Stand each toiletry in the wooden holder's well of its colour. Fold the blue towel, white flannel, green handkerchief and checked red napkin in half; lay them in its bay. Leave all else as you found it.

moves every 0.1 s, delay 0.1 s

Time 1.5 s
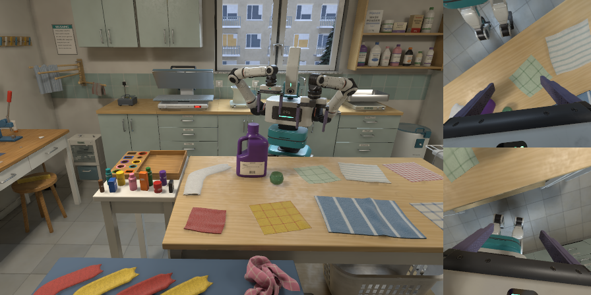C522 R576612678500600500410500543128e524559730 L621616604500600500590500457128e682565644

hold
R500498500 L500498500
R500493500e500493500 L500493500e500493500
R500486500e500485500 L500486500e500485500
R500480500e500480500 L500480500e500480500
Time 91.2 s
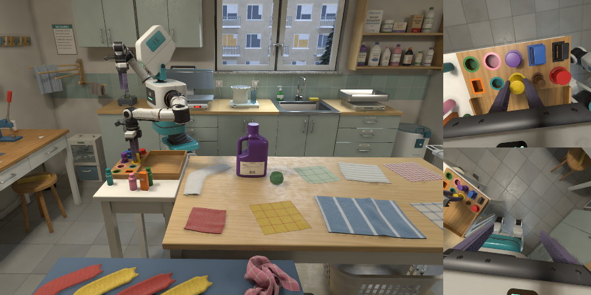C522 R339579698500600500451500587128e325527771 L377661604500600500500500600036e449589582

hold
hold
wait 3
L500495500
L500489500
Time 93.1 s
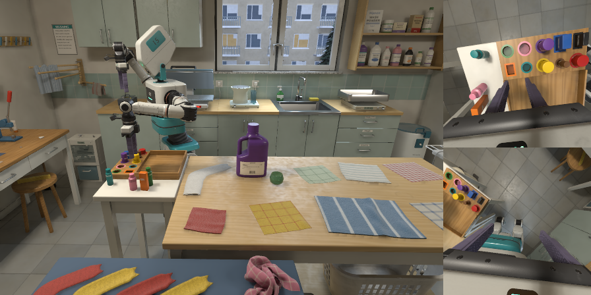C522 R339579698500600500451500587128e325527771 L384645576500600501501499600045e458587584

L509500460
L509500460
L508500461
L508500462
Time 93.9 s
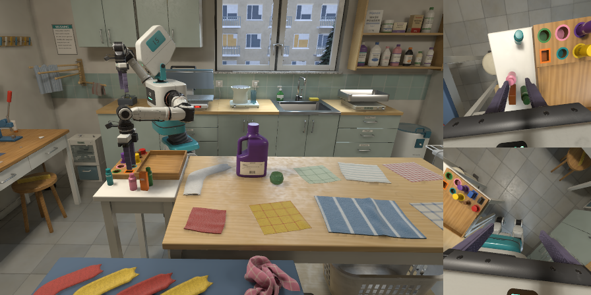C522 R339579698500600500451500587128e325527771 L391645544500600501501499600045e454588583

L502507493
L501507498
L500504499
hold
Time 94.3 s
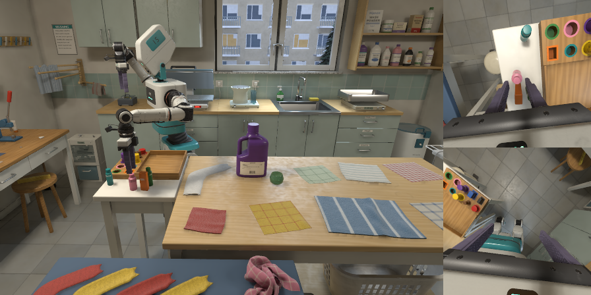C522 R339579698500600500451500587128e325526771 L392648540500600500501500600045e453587583

hold
hold
L499504501
L499510501
L500516500
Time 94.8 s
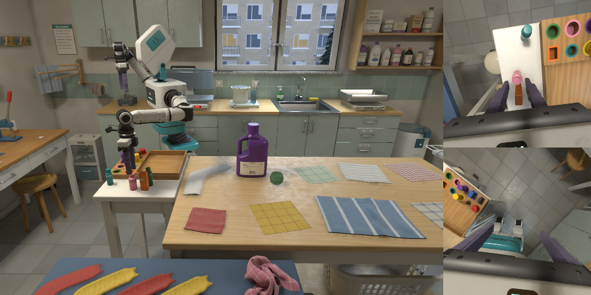C522 R339579698500600500451500587128e325526771 L392649540500600500501500600045e453588583

L500520500
L499520500
L499517500
L500513500
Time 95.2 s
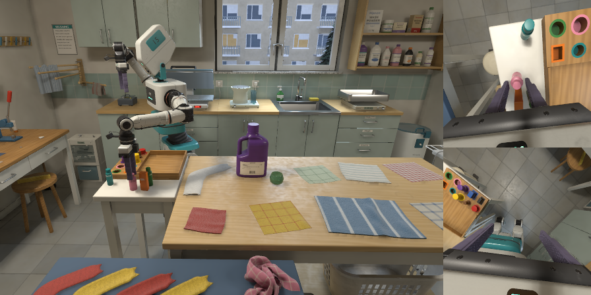C522 R339579698500600500451500587128e325526771 L392657540500600500501500600045e453589583

L500508500
L500504500
hold
hold
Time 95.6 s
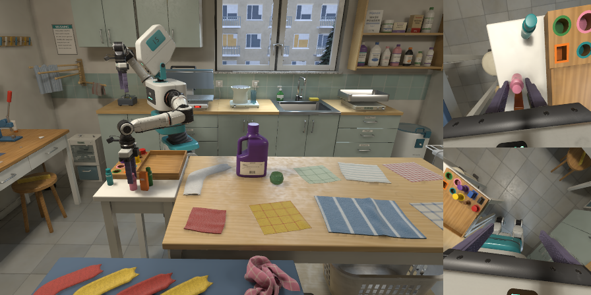C522 R339579698500600500451500587128e325526771 L392661540500600500500500600045e453590583

hold
L500500500500500500496
hold
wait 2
L500500500500500500496
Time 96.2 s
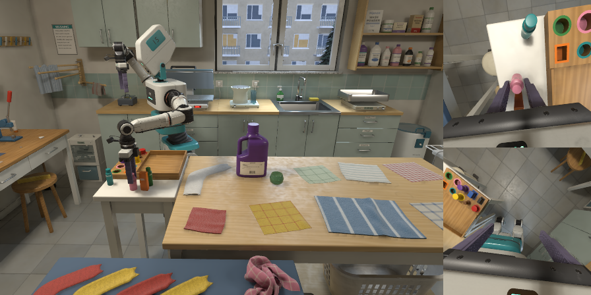C522 R339579698500600500451500587128e325526771 L392661540500600500500500600041e453590583

hold
L500500500500500500496
hold
L500500500500500500496
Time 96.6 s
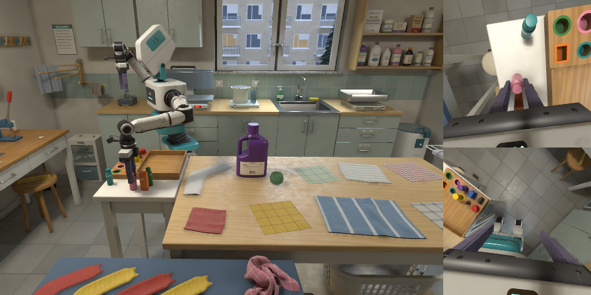C522 R339579698500600500451500587128e325526771 L392661540500600500500500600035e453590583

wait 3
L500494500
L500488500
L500479500499500500500
L499473502
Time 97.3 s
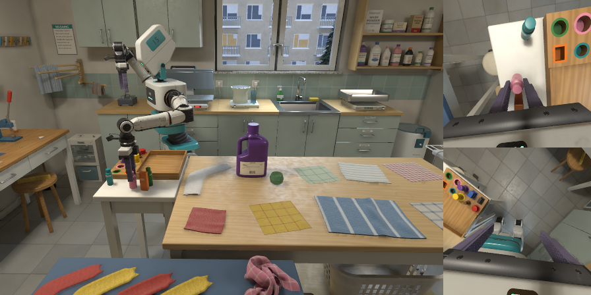C522 R339579698500600500451500587128e325526771 L392658540500600500501500600035e453589583

L495472507
L491477515
L485486524
L480494531
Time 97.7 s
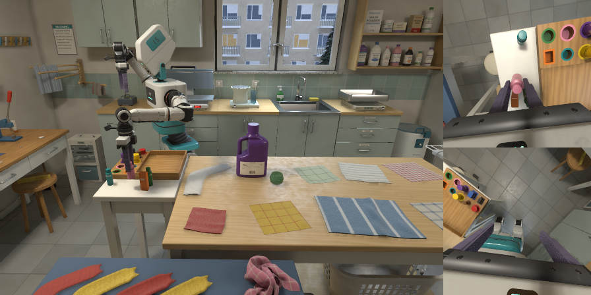C522 R339579698500600500451500587128e325526771 L389647544500600499500501600035e453588583

L478499535
Re500501500 L478501536e493497498
L477500535
L477499535
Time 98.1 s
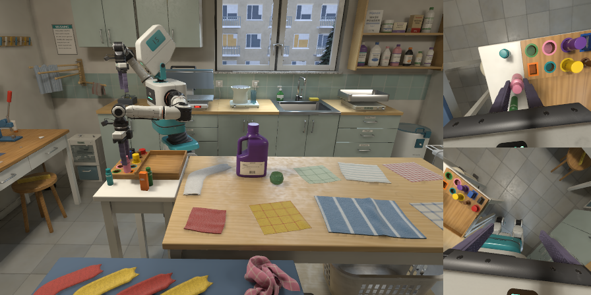C522 R339579698500600500451500587128e325527771 L379646560500600499500501600035e451587582

L477500536
L477501536
L478501535
Re500501500 L478500534e481496498
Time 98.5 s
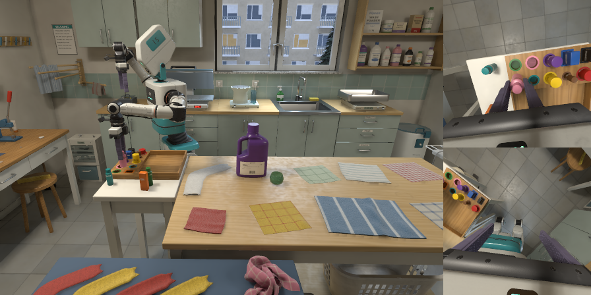C522 R339579698500600500451500587128e325527771 L369646576500600499500501600035e444587581

L481502529
L485504523
L490508516
L494511509
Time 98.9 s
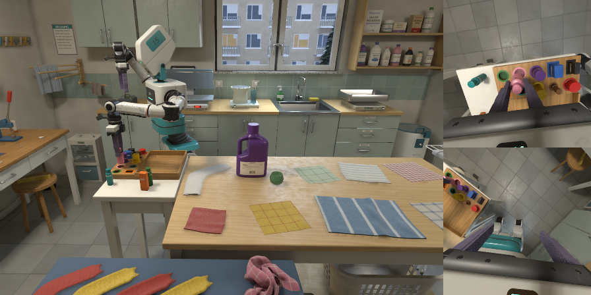C522 R339579698500600500451500587128e325527771 L361648587500600499501501600035e436586580

L498511504
L500508501
hold
L500501499
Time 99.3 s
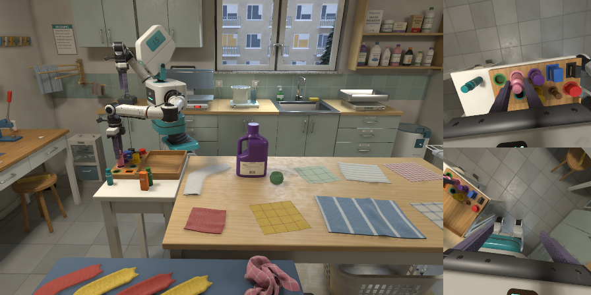C522 R339579698500600500451500587128e325527771 L360652589500600499500501600035e434587580

hold
L500500500
hold
L500502500
L499504500
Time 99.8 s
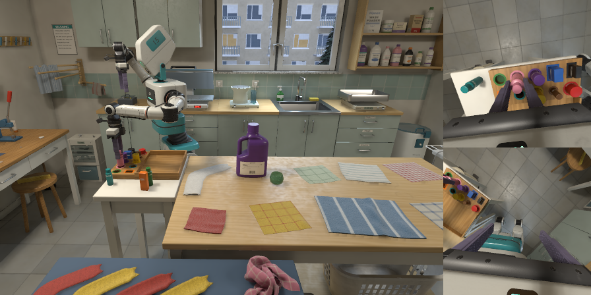C522 R339579698500600500451500587128e325527771 L360652589500600499500501600035e434588580

L499505500
L500505500
L500505500
L500505500
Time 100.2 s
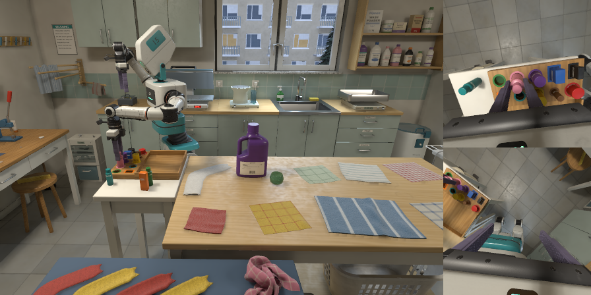C522 R339579698500600500451500587128e325527771 L360654589500600499501501600035e434588580

L500505500
L500505500
L500505500
L500505500
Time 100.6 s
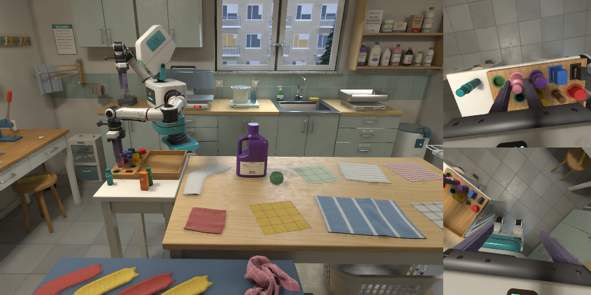C522 R339579698500600500451500587128e325527771 L360657589500600499501501600035e434589580

L500505500
L500504500
L500504500
L500504500
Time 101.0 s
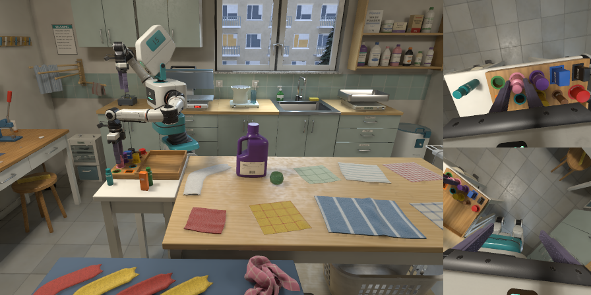C522 R339579698500600500451500587128e325527771 L360659589500600499501501600035e434590580

hold
L500500500
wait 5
L500500500500500500510
L500500500500500500509
hold
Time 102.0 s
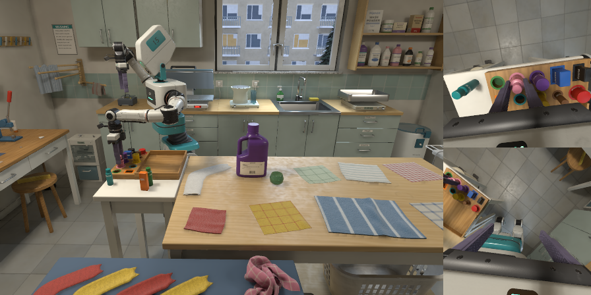C522 R339579698500600500451500587128e325527771 L360659589500600499501501600036e434590580

hold
hold
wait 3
L500495500
L500489500
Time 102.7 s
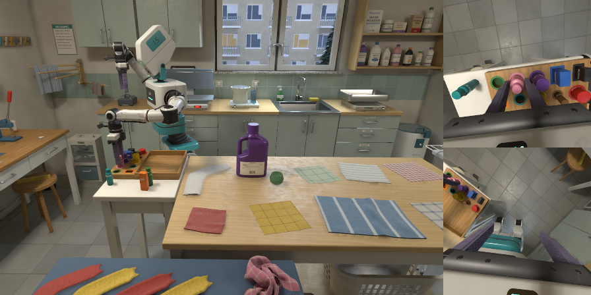C522 R339579698500600500451500587128e325527771 L360659589500600499501501600044e434590580

L500480500
L500472500501500500500
L500467498
L500468493
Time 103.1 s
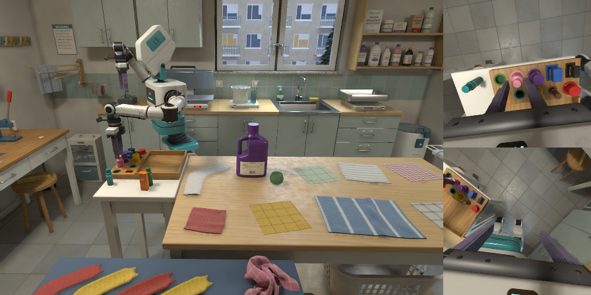C522 R339579698500600500451500587128e325527771 L360649589500600500501500600044e434588580

L499481480
L499496467500501500497
L499502460
L499503459
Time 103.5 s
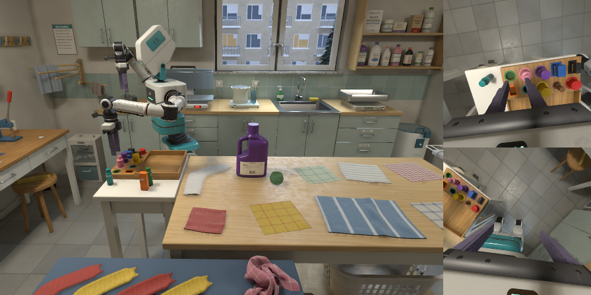C522 R339579698500600500451500587128e325527771 L360642578500600501501499600044e434586580

L498503459
L498503460
L499503464
L499504469
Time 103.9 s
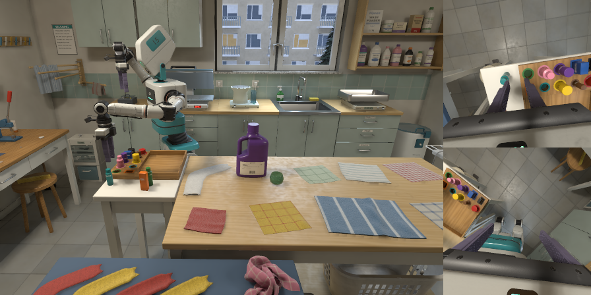C522 R339579698500600500451500587128e325527771 L359644560500600501501499600041e431586580

L499505478
L500507486
L500508493
L499507497
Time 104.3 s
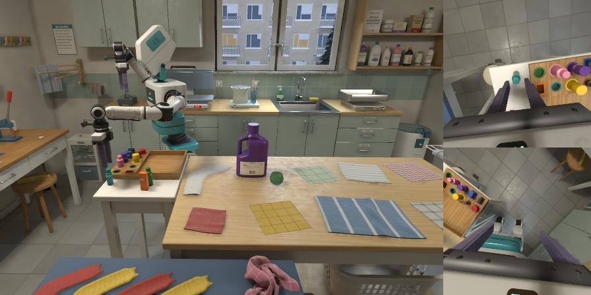C522 R339579698500600500451500587128e325527771 L359646552500600501501499600041e428587580

L499504499
hold
hold
hold
L501505500
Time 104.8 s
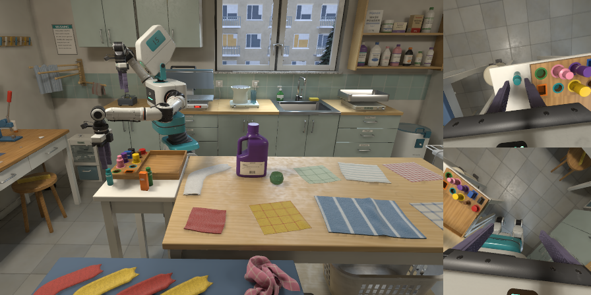C522 R339579698500600500451500587128e325527771 L359648551500600500501500600041e428587580

L501510500
L501517500e501502499
L500521500500499500500e501501499
L500521500e499505500
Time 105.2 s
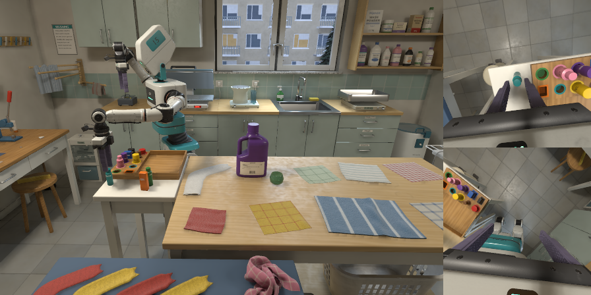C522 R339579698500600500451500587128e325527771 L359652551500600500501500600041e428588580

L500518500
L500513500
L500508500499500500500
L501504500
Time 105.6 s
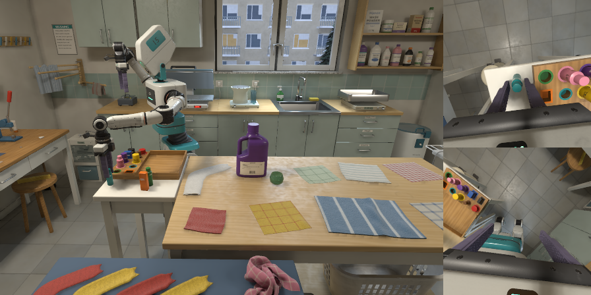C522 R339579698500600500451500587128e325527771 L359660551500600500500500600041e428590580

hold
L500500500
hold
L500500500500500500496
L500500500
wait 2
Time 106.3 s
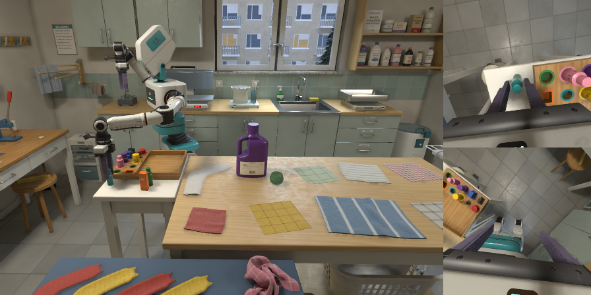C522 R339579698500600500451500587128e325527771 L359661551500600499500501600041e429591580

L500500500500500500496
hold
L500500500500500500496
hold
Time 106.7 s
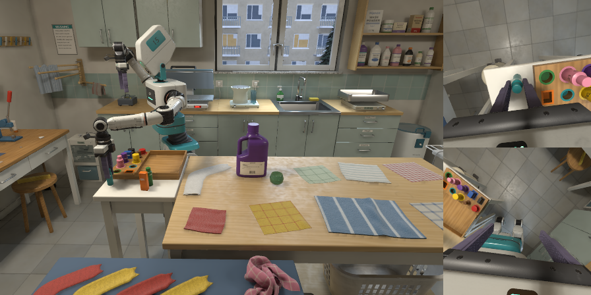C522 R339579698500600500451500587128e325527771 L359661551500600499500501600033e429591580

L500500500500500500496
hold
L500500500500500500496
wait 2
L500495500
L500488500
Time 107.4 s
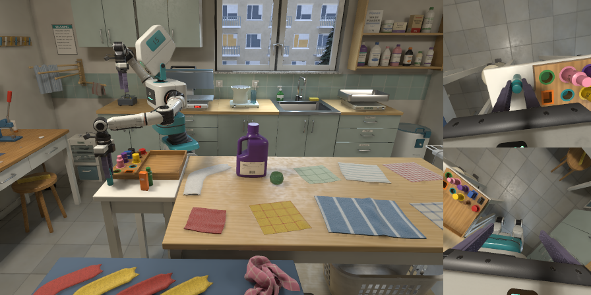C522 R339579698500600500451500587128e325527771 L359661551500600499500501600028e429591580

L500479501501500500500
L501473502
L504474509
L508479518
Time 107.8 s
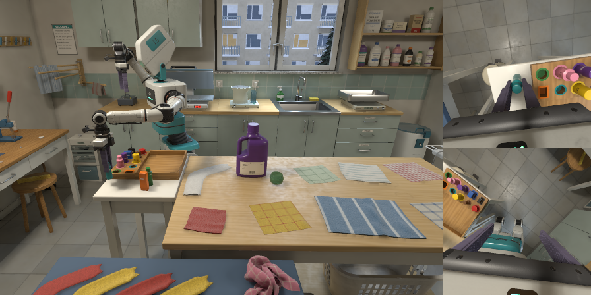C522 R339579698500600500451500587128e325527771 L360651552500600500500500600028e429588580

L513488527
L516496534
L518499537
L519500538
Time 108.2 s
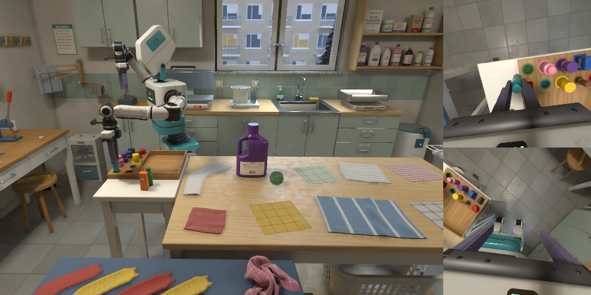C522 R339579698500600500451500587128e325527771 L365647565500600499500501600028e437587580

L519500538
L518500537
L516501532
L514503527
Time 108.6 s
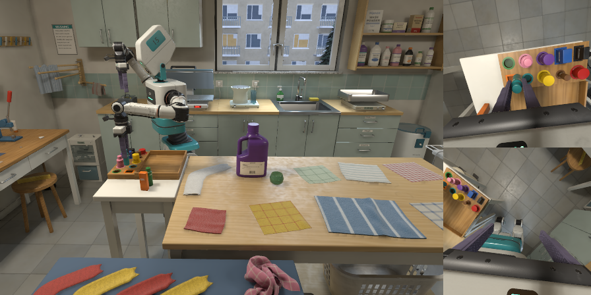C522 R339579698500600500451500587128e325527771 L374647581500600499500501600028e447587582

L509507519
L505510511
L503509505
L501507502
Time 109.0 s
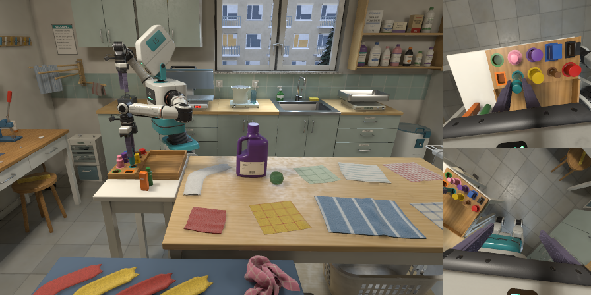C522 R339579698500600500451500587128e325527771 L377650588500600500500500600028e452588582

L500504500
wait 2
L500500500
hold
L500502500
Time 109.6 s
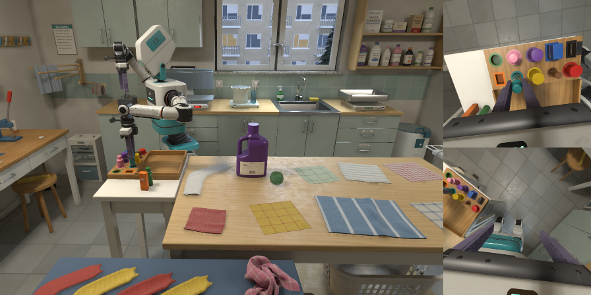C522 R339579698500600500451500587128e325527771 L377651589500600500500500600028e452588583

L500505500
L500506500
L500505499
L500505500
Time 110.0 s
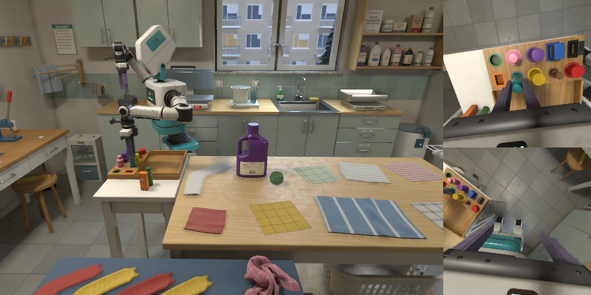C522 R339579698500600500451500587128e325527771 L377653589500600500500500600028e452589583

L501506500
L501506500
L500505500
L499505500
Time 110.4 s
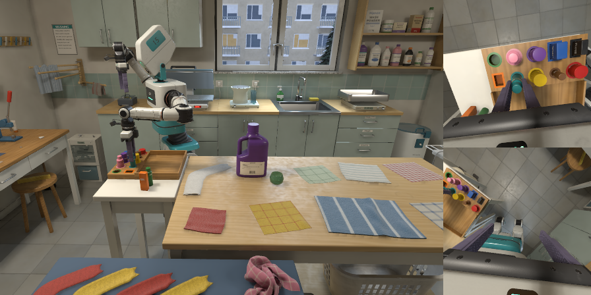C522 R339579698500600500451500587128e325527771 L378656588500600500500500600028e452589583

L499505500
L500505500
L500505500
L500505500
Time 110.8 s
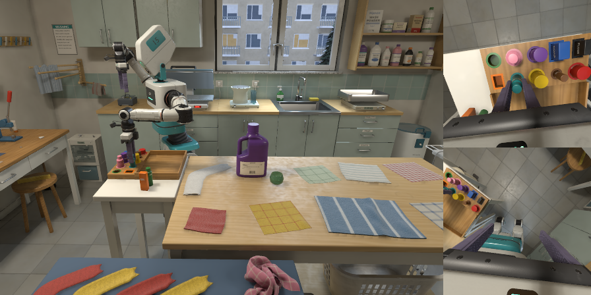C522 R339579698500600500451500587128e325527771 L377658588500600500500500600028e452590583

L500505500
hold
L500500500
hold
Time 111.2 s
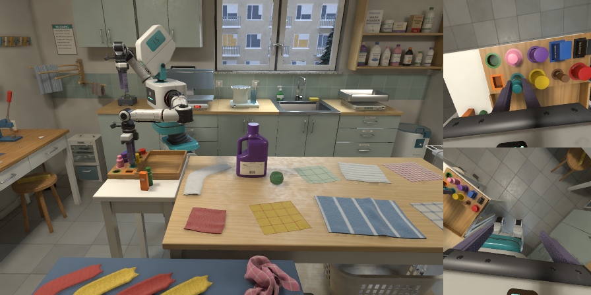C522 R339579698500600500451500587128e325527771 L377659588500600500500500600028e452590583

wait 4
L500500500500500500510
L500500500500500500509
hold
hold
hold
